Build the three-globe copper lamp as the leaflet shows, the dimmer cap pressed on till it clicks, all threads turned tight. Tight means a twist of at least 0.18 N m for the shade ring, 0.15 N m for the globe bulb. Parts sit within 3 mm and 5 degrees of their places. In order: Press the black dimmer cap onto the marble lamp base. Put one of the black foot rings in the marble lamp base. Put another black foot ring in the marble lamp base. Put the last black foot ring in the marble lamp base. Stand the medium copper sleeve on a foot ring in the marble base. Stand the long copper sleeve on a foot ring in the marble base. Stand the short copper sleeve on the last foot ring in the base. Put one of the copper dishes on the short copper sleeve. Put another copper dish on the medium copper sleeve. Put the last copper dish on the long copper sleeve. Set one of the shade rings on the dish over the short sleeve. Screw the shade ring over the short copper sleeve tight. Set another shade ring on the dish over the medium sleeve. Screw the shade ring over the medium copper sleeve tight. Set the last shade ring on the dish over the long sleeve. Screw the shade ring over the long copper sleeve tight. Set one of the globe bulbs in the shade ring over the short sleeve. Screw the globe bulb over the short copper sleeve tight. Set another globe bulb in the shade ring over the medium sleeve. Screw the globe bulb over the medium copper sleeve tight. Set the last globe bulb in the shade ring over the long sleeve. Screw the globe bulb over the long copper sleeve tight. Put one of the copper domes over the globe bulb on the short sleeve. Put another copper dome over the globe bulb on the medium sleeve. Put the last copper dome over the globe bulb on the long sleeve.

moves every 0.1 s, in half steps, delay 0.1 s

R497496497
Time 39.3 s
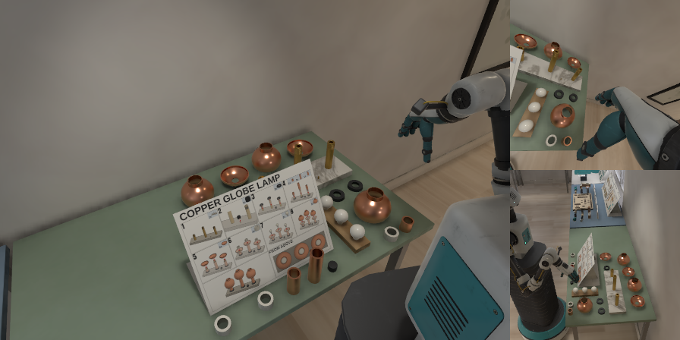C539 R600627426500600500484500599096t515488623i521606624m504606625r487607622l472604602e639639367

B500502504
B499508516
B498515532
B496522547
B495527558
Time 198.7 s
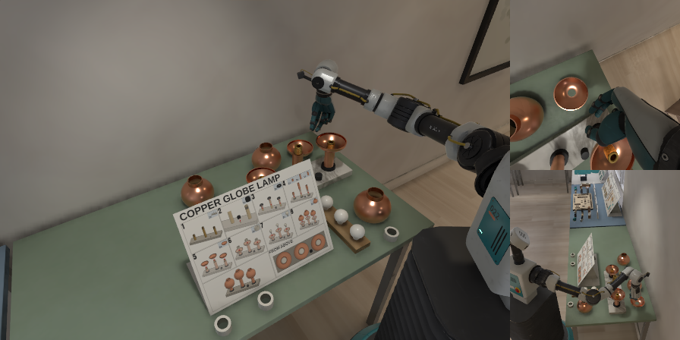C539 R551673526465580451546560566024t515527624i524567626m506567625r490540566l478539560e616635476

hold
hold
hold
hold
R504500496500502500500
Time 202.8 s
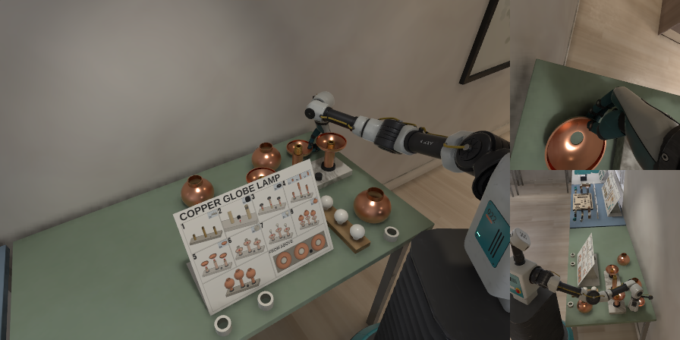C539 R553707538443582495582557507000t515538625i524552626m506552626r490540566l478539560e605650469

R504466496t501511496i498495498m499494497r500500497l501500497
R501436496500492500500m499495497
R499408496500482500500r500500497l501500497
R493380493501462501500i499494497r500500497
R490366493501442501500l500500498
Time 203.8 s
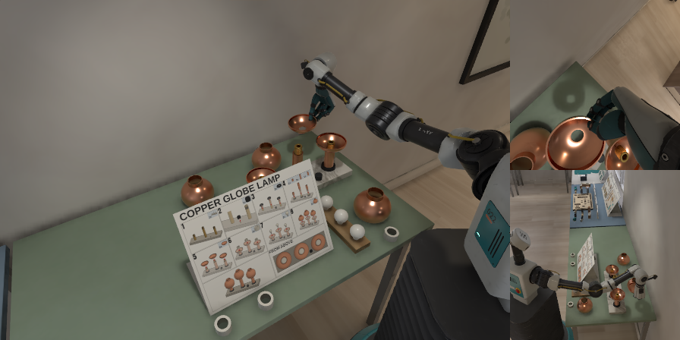C539 R551667536457582463563557553000t515539624i524552625m506551625r490540559l479539553e596635471

R530420493500418500500r499501499l500501499
R537432494500424500500
R541446496501434501500
R534462494501452501500r500501499l500501499
R528476494503470500500
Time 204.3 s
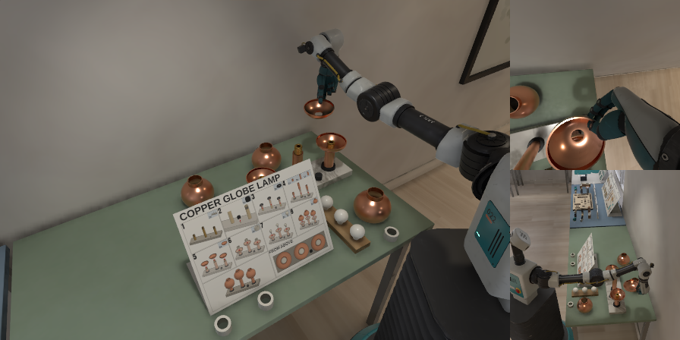C539 R558650536488582444517557580000t515539624i523552625m506551625r490541557l478541552e588617470

R516488493500484500500
R510494493
hold
hold
hold
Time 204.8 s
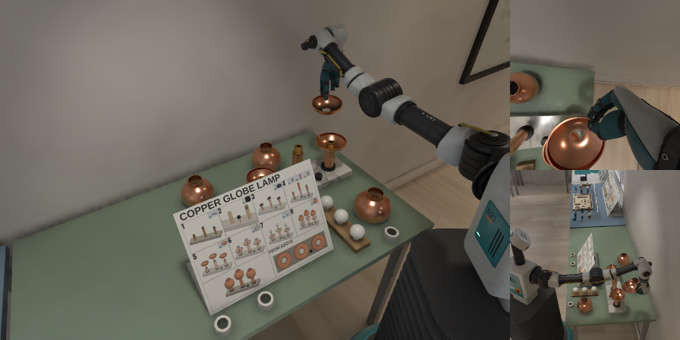C539 R562647536496582443505557582000t515539624i523552625m506551625r490542556l478542551e589615470

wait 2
R503498492
hold
Re511504503
R506498492e511502503
Re518500504
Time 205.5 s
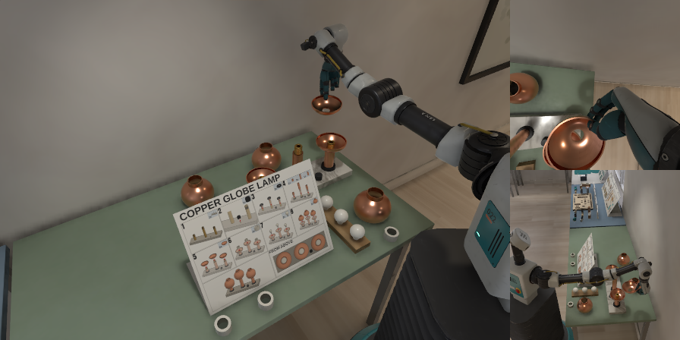C539 R562647536496582443505557582000t515539624i523552625m506551625r490542556l478542551e589615470

Re521490504
Re520488503
Re518486501
Re517484500
Re517480500
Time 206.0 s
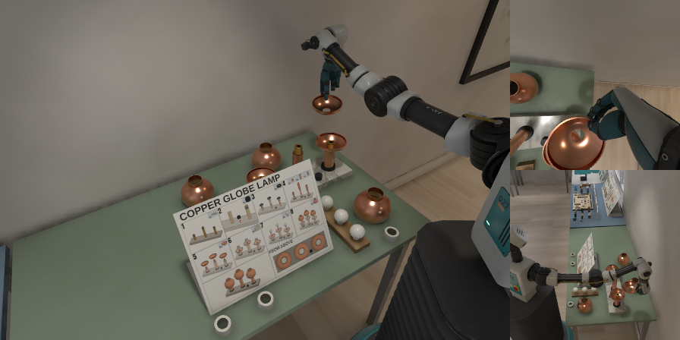C539 R562647536496582443505557582000t515539624i523552625m506551625r490542556l478542551e593614471

Re517478500
Re514476500
Re510474499
Re508474497
Re508472497
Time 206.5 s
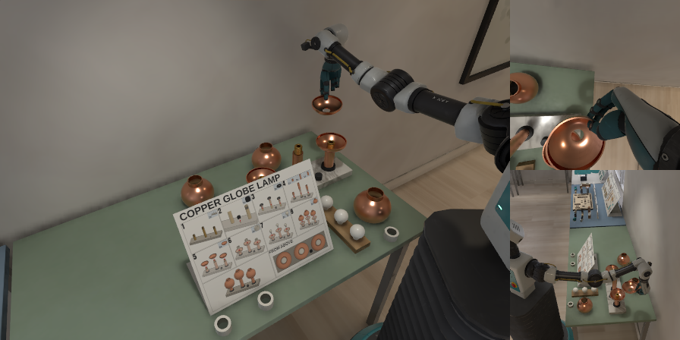C539 R562647536496582443505557582000t515539624i523552625m506551625r490542556l478542551e597610471

Re506470497
Re503468494
Re500466494
Re499466496
R504494493e499470496
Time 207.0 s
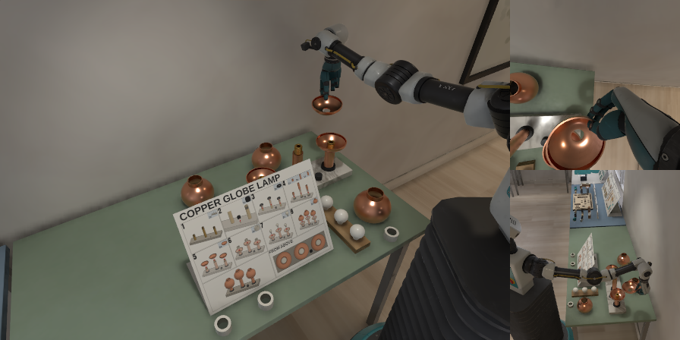C539 R562647536496582443505557582000t515539624i523552625m506551625r490542556l478542551e599603470

Re496478496
hold
Re496492499
R504494490
hold
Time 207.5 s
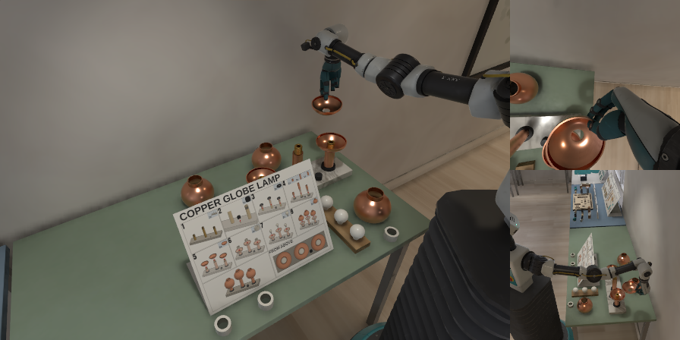C539 R562647536496582443505557582000t515539624i523552625m506551625r490542556l478542551e598599469

hold
hold
B499500502
B495500510
B487501525
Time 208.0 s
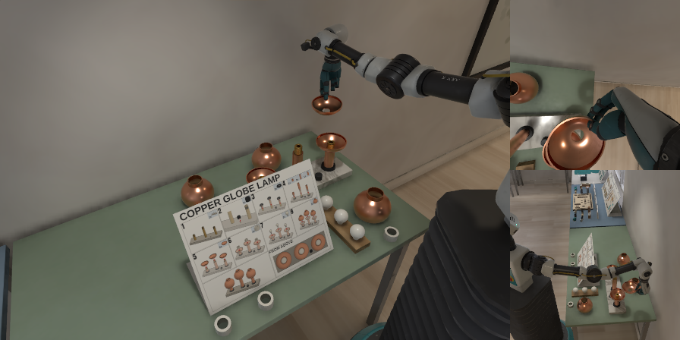C539 R562647536496582443505557582000t515539624i523552625m506551625r490542556l478542551e598599469

B479501541
B472501555
Rt500511496r500501499 B467501564
B464502570
B463501573
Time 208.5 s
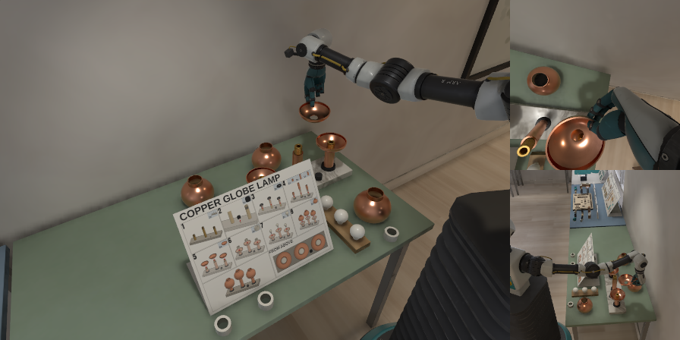C539 R545647522505582443492557582000t515539624i523552625m506551625r490542556l478542551e592599462

B465501569
B467501563
B472501554
B480501541
B488501525
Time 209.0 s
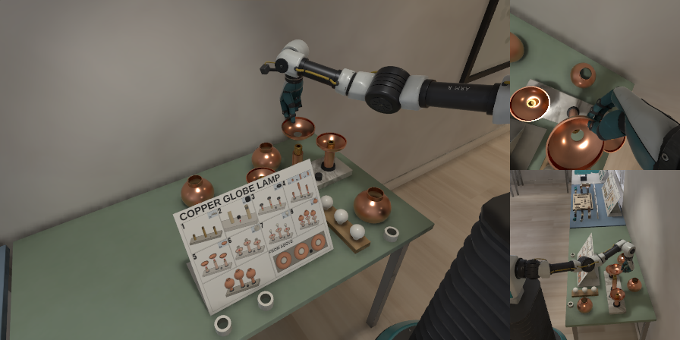C539 R525647495518582446473557578000t515539624i523552625m506552625r490543556l478542551e584599448

hold
hold
hold
hold
hold
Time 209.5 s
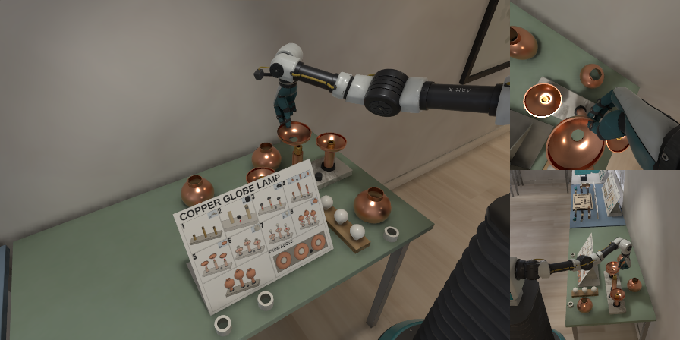C539 R521647490521582447469557576000t515539624i523552625m506552625r490543556l478542551e583599445

hold
R510496492500492500500
R509496488500482500500
R508498480500466500500
R508498476500450500500
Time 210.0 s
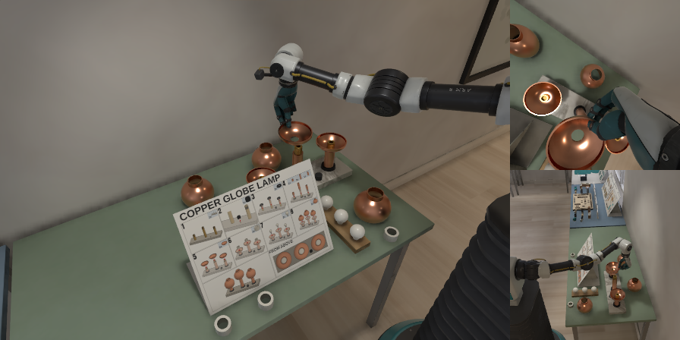C539 R521647490524582448466557575000t515539624i523552625m506552625r490543556l478542551e583599445

R511498471500434500500
R511496466500424500500
R513498466500418500500
R513498466498418501500
R511498466498418501500
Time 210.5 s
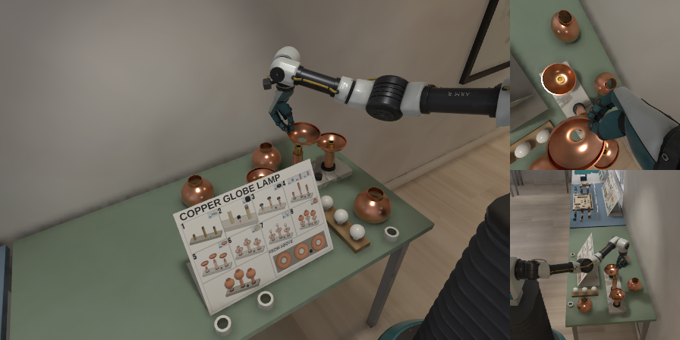C539 R523648485548582469432557546000t515539624i523552625m506552625r490543556l478542551e585604446

R512498468498418501500
R512498468498418501500
R513498470499418503500
R515500471501418502500
R516502473500418500500
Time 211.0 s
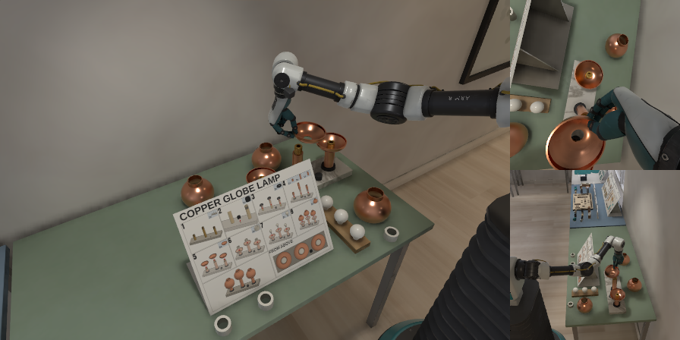C539 R525648479556583507418557490000t515539624i523552625m506552625r490543556l478542551e590609449

R515502471500418500500i500495499
R515502471500418500500
R518504473500418500500
R519506474497420499500
R517506477497426499500
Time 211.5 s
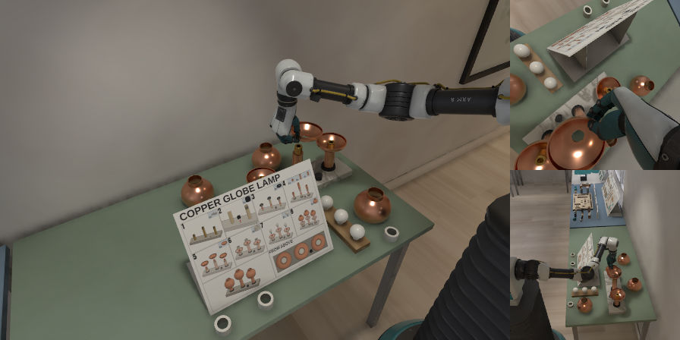C539 R527650474538582542444557439000t515539624i524552626m506552625r490543556l478542551e597610455

R515506478500432500500
R515504482500448500500
R511504488500464500500
R506508494498482501500
R505514496
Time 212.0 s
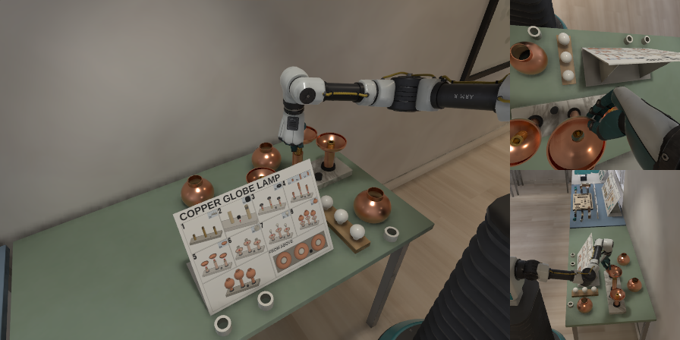C539 R529652470512582555482557420000t515539624i524552626m506552625r490543556l478542551e603607460

R504510499500500500500
hold
hold
hold
Rt501510497i498495498
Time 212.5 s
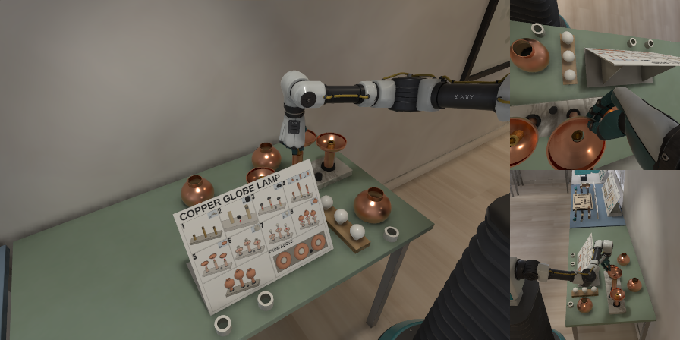C539 R529655470510583555485556419000t515539624i524552626m506552625r490543556l478542551e604608460

hold
R501496497
R499496498
hold
hold
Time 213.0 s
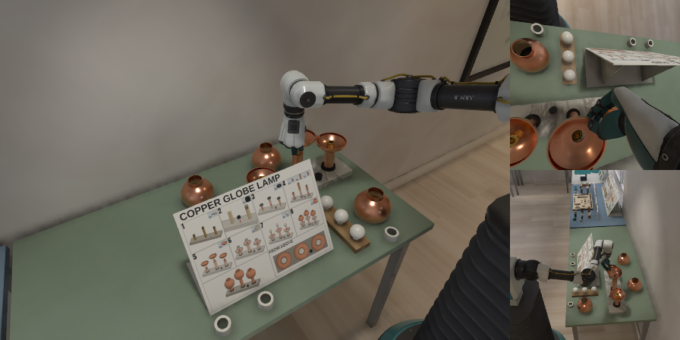C539 R529655470510583555485556419000t515539624i524552626m506552625r490543556l478542551e603609460

hold
R501510496512500498500
R498522494521500495500
R499526492519500493500
R501520496
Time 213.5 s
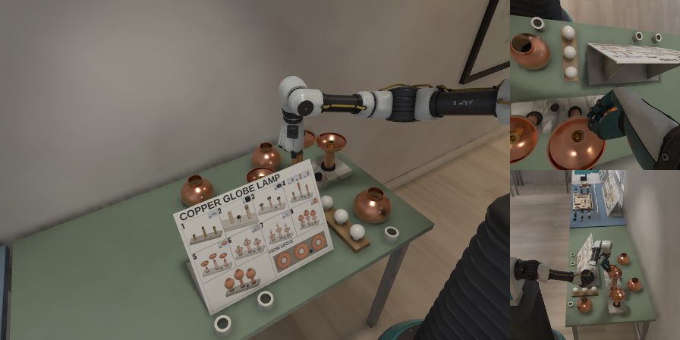C539 R528658470512578562486563424000t515539624i524552626m506552625r490543556l478542551e601614456

R503516501
R504516505
R506516504
R504518501
R503516497
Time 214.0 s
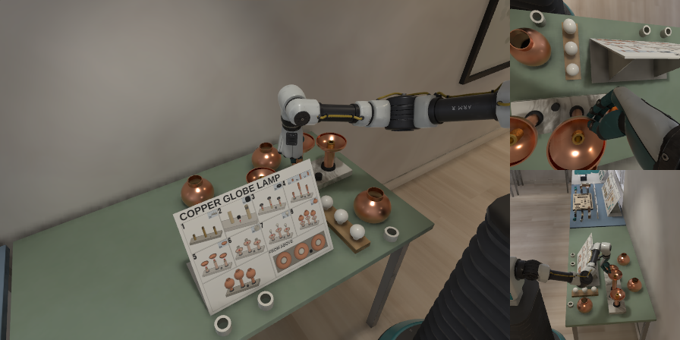C539 R528663471513576563487565425000t515539624i524552626m506552625r490543556l478542551e600619452

R501514497
R502508499
hold
hold
Rt502509496i498494497m500495498
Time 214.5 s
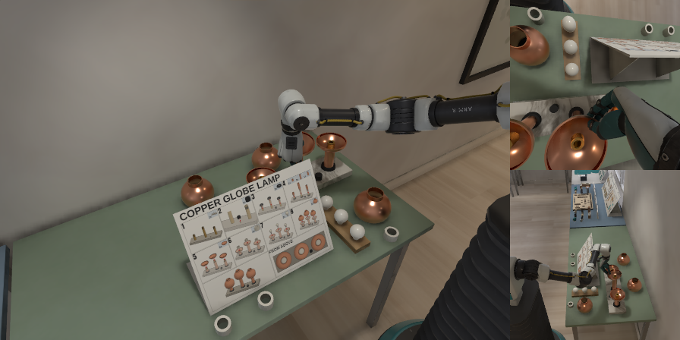C539 R528666470513576564487565425000t515540624i524552626m506552625r490543556l478542551e600621451

hold
R504500501
R504506501
R503508501
R503510501
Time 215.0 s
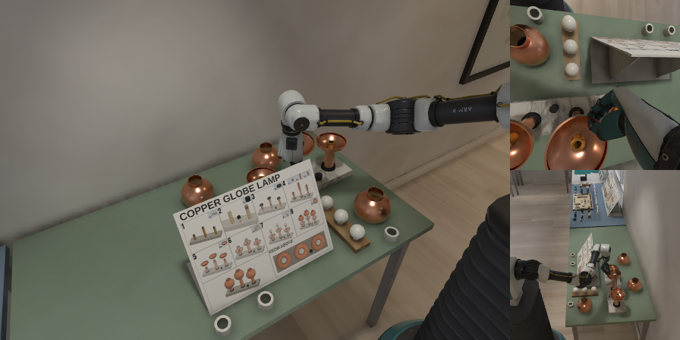C539 R528667470513576563487565425000t515540623i523552625m506552625r490543556l478542551e600621451

R503506501
hold
R503504503500500500500
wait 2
R503496501
R503486501
R503474503
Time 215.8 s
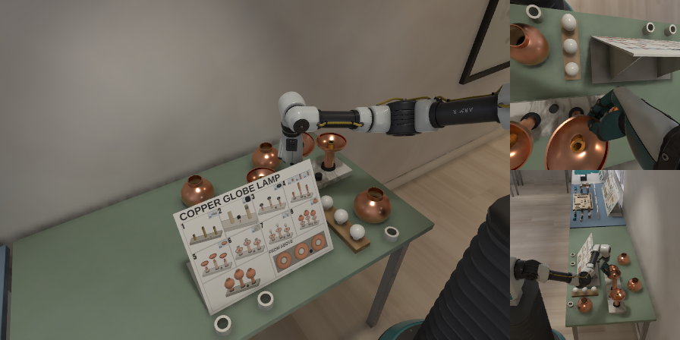C539 R528667470513576564486565425000t515539623i523552625m506552625r490543556l478542551e600622450

R503460501
R503454497
R504452494
R503460497
R504470499
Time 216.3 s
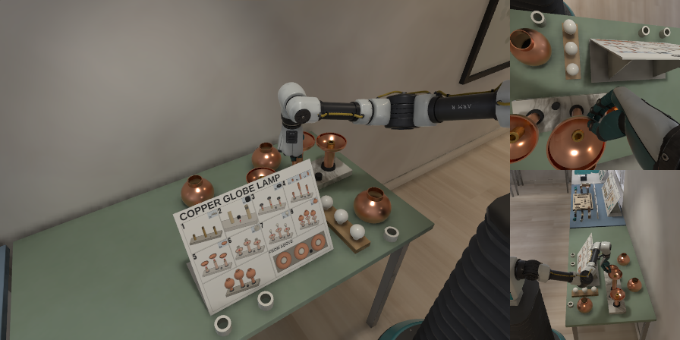C539 R528660470513576564486565425000t515539623i523552625m506552625r490543556l478542551e600618453

R502482499
hold
hold
hold
R502504493
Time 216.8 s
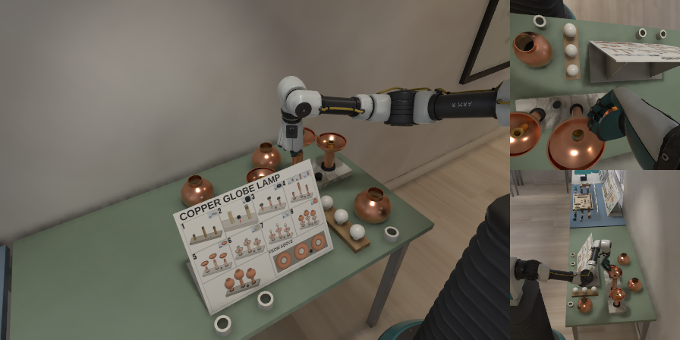C539 R528656471513576564486565425000t515539623i523552625m506552625r490543556l478542551e600616454

R501514491503500501500t501509498m499494497
R501518491
R503516497
R503516503
R504518505
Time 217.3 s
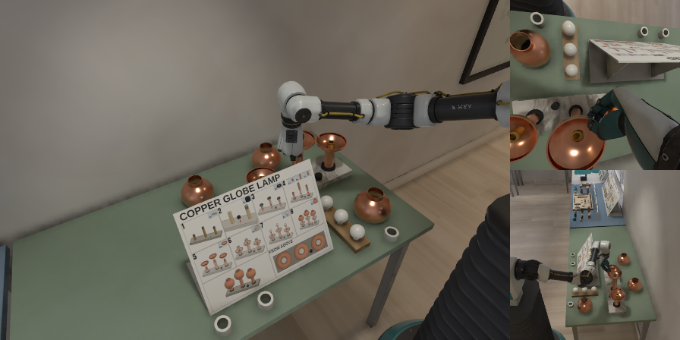C539 R528660469513576564486565426000t515539624i523552625m506551625r490543556l478542551e600618453

R503518503
R504518501
R504516499
R503514497
hold
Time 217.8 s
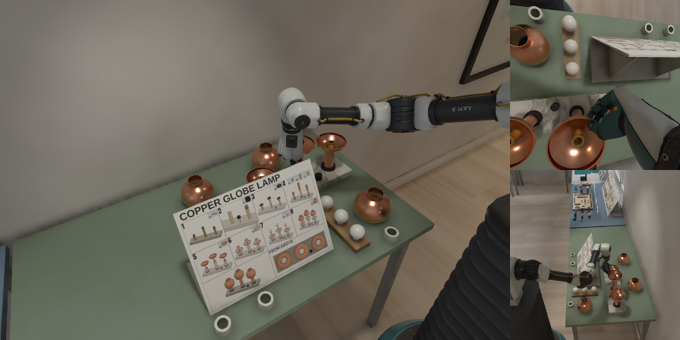C539 R528665471513576564486565426000t515539624i523552625m506551625r490543556l478542551e601620452

R501500497
hold
hold
hold
Rt500505498i500497499m500497498
Rt500501500i500499500m500499500
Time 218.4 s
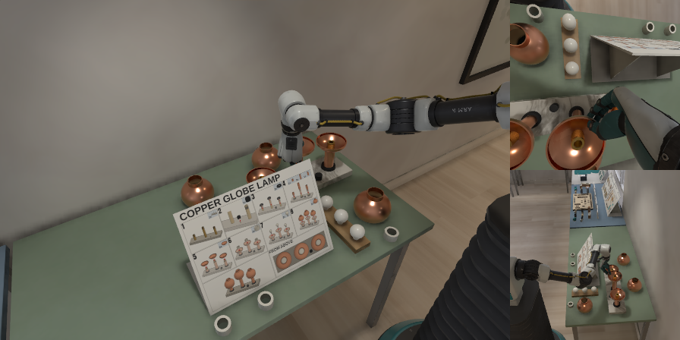C539 R528667470513576564486565426000t515539624i523552625m506551625r490543556l478542551e600621451

Rt500498500i500502500m500502500
Rt500496500i500504500m500504500
Rt500489500i501512500m500514500r500499502l500499501
Rt500487500i500515500m500516500r500498506l500500503
Rt500491500r500499504l500499503
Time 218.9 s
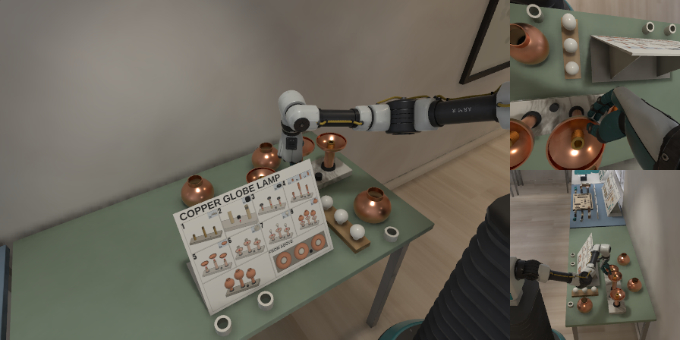C539 R528667470513576564486566426015t515531624i524560625m506561626r490542557l478541552e600621451

Rr500499503l501498506
Rr500499505
Rl500500503
R503496497r500500504l500500502
hold
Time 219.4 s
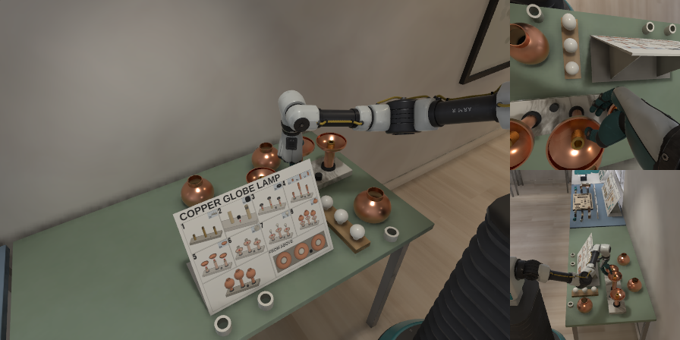C539 R528667470513576564486566426030t515524624i523569625m506570626r490540565l478540558e600621451

R502494495
R502490493
R501488491
R501484491
R502478493
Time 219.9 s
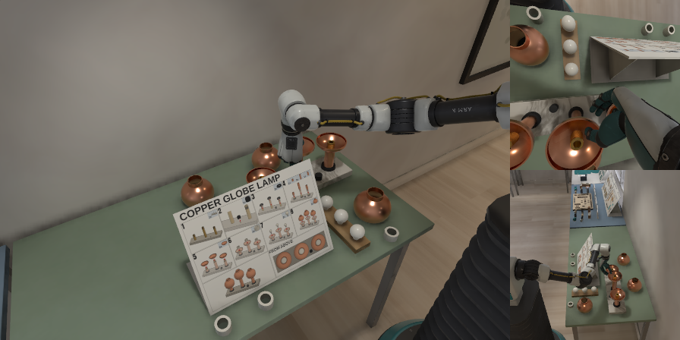C539 R528665469513576564486566426030t515524624i523569625m506570626r490540566l478539559e600621451

R502470495
R503452497t500487500i500513500m500512500
R503424497m500513500
R509400488498502501500
R517388475492504501500
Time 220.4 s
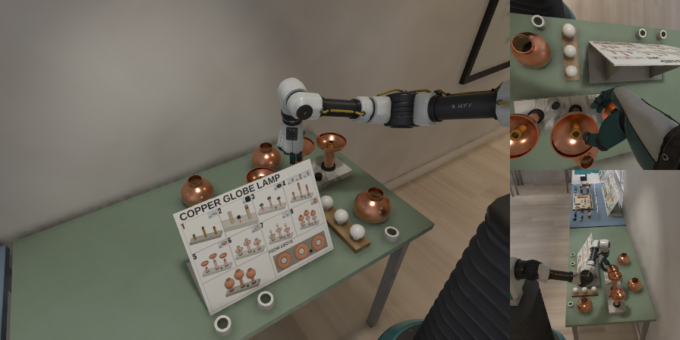C539 R528654468512576564486566426052t515514624i523580625m506581626r490540566l478539559e600617453

R526394459488508502500
R531410443482510504500
R530434422479516505500
R522458405475520507500
R510480403475522507500
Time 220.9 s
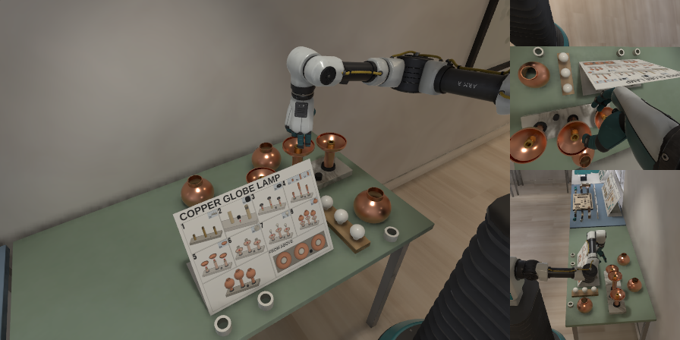C539 R534633455514583554478556420056t515511624i523582625m506583626r490540566l478539559e605595465

R498496416479520505500
R487508426483518506500
R481510433487516505500
R472518427487518505500
R461532408486524507500
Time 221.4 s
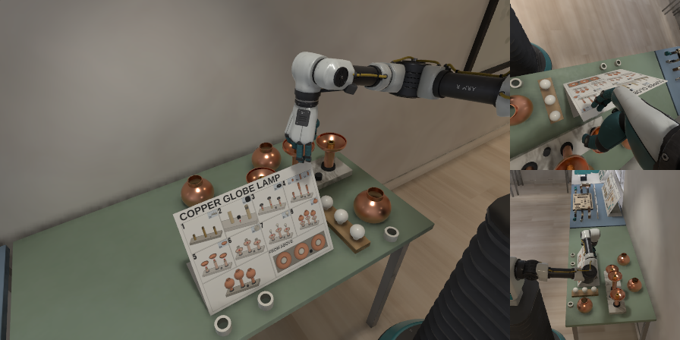C539 R532634436517591538463542417056t515511624i523582625m506583626r490540566l478539559e603598463

R450548395484528510500
R444558390485530512500
R441568393487530511500
R443576397487532511500
R447582402488530513500
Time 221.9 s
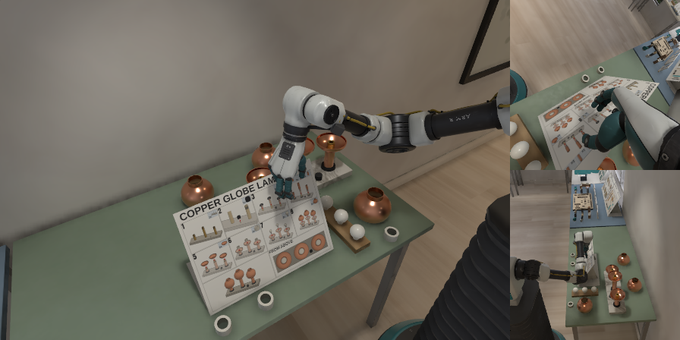C539 R519648410517596521440527425056t515511624i523582625m506583626r490540566l478539559e593627439

R452588407489530512500
R456594410490530514500
R458598411490532514500
R463602413493530515500
R466606415493530515500
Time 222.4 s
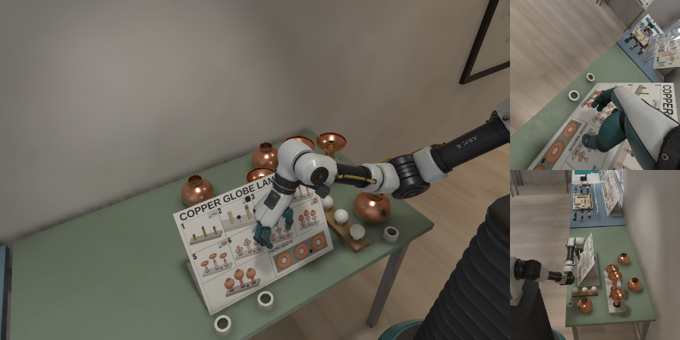C539 R506670387512599508421514441056t515511624i523582625m506583626r490540566l478539559e593642412

R470604420493530517500
R473598429495528517500
R479584440496522514500
R485564457498516511500
R491546474499510509500
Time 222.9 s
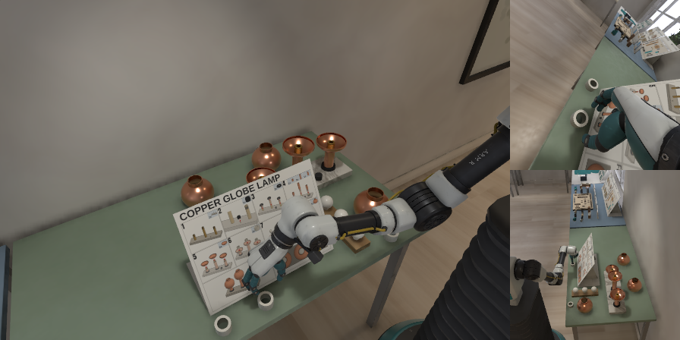C539 R499694368502600501409503459056t515511624i523582625m506583626r490540566l478539559e598649391

R497534492499506504500
R500524500
hold
hold
hold
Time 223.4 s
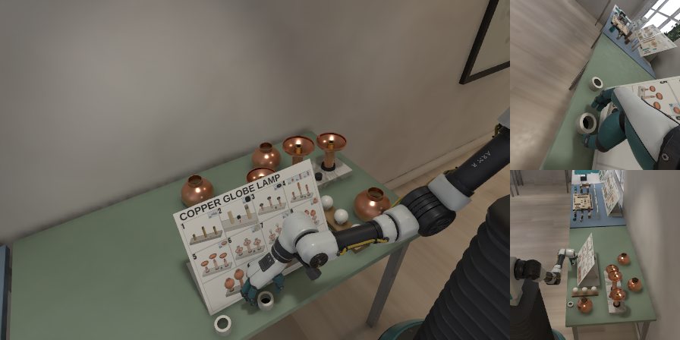C539 R498701366500600500407500463056t515511624i523582625m506583626r490540566l478539559e598649387

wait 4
R503496501
hold
hold
hold
R502508499
R502518499
R502526499
R502524499t500506500i500495500m500495499
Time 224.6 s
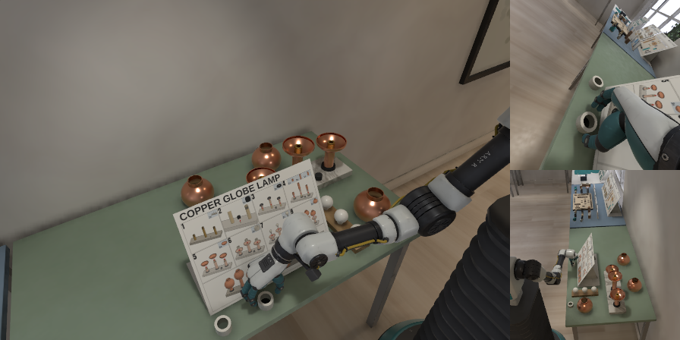C539 R498703366500600500407500463056t515511624i523582625m506583626r490540566l478539559e598649387

R502516499
Rt500506500i500495500m500495500
R501498497t500504500i500495500m500496500
Rt500503500m500496500
Rt500503500i500496500m500496500
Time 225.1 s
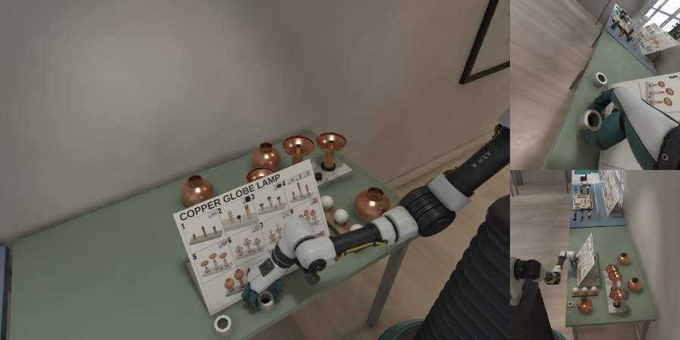C539 R498707366500600500407500463043t515518624i523576625m506576625r490540566l478539559e598648387

Rt500504500i500496500m500496500
Rt500499500i500496500m500496500
Rt500502500i500499500m501500500
Rt500509498i500497499m500498499r500500499l501500499
Rt501517497i499495499m500495498r500500497l501500497
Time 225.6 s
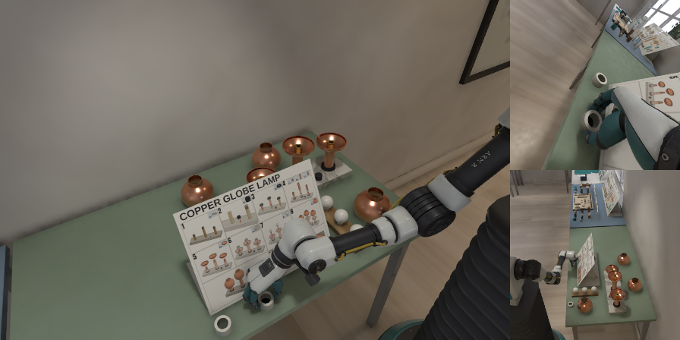C539 R497707366500600500407500463039t515519624i524572625m506573625r490540566l478539559e598648387

Rt501518497i499493499m500493498
R504490499i499491499m500491498r500500497l501500497
R504478499i499490498r500500497
R502456506l500500498
R502430512500496500500t502517496i499491498r500500497l500500498
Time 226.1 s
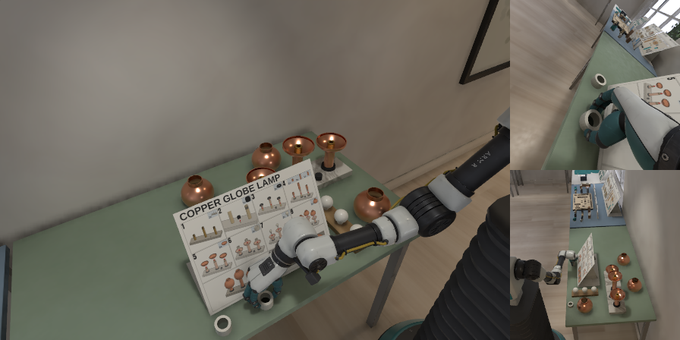C539 R498705366500600500407500463035t515521624i524571625m506572625r490540561l479540555e598649387

R502404529500492500500
R503386545500488500500i499492498r500501497l500501498
R504378564502484499500
R507378574500482500500
R510380581500480500500r499501499l500501499
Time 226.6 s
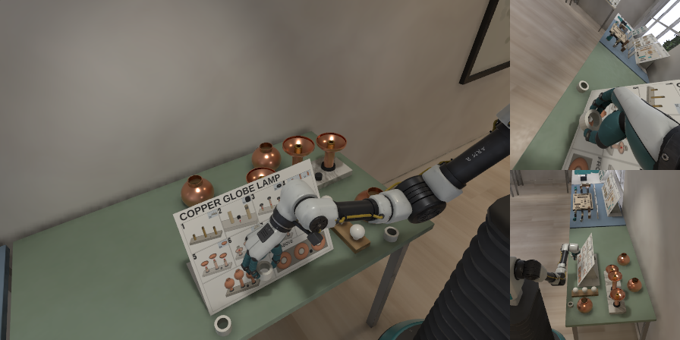C539 R498681376499600501411500455035t516521624i524571625m506572625r491541558l479540552e597648397

R515384584499478498500
R518386587499478498500
R521388590499478498500t501517496r500501499l500501499
R524392591500478500500
R526392593500476500500
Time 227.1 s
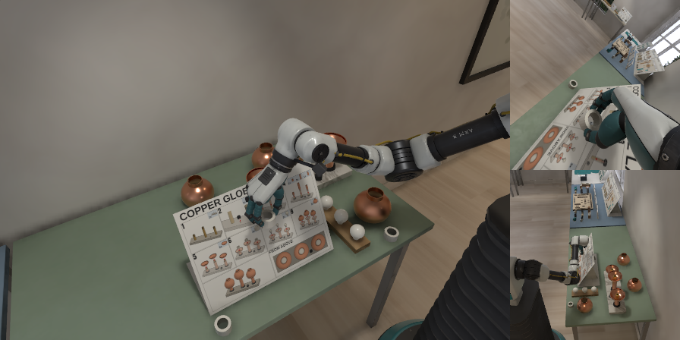C539 R501654397499600501420500440035t516521624i524571625m506572625r490542556l478542551e592638423

R531396595499476498500
R534396598499476498500
R536406591499478498500
R535418581498482501500
R530438561498486501500
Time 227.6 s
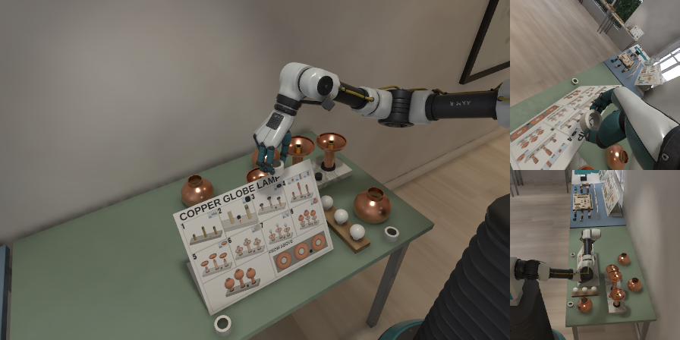C539 R509631420500600501434501425035t516521624i524571625m506572625r490542556l478542551e595614451

R521456541500490500500
R512474521499494498500
hold
hold
hold
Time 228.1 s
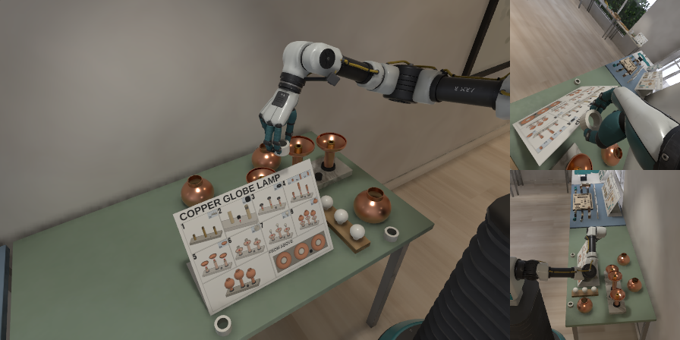C539 R512623428500600500438500421035t516521624i524571625m506572625r490542556l478542551e600601460

R502496499
B499500501
B493499505
B480497512
B466494521
